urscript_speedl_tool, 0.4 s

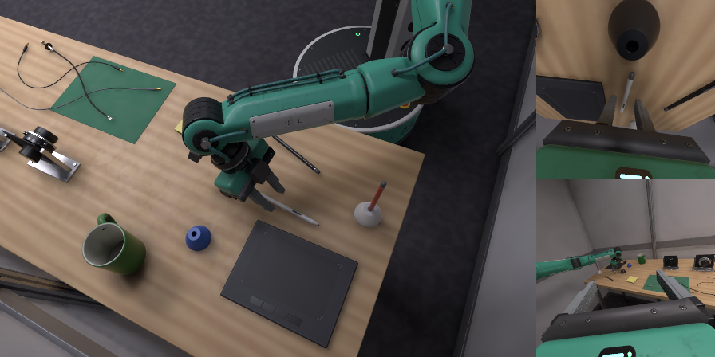R -275 349 949, 7 7 -100, -100 4 -6, 110. L -56 637 258, 43 87 -25, 51 -1 86, 32. Camera 672, -9 90 42, 99 10 0

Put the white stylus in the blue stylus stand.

speedl(in_tool([0.000, 0.000, 0.000, 0.00, 0.00, 0.00]), a=5) # right
rq_move(0) # right
speedl(in_tool([0.018, 0.000, 0.030, -0.01, 0.00, 0.01]), a=5) # left
rq_move(180) # left
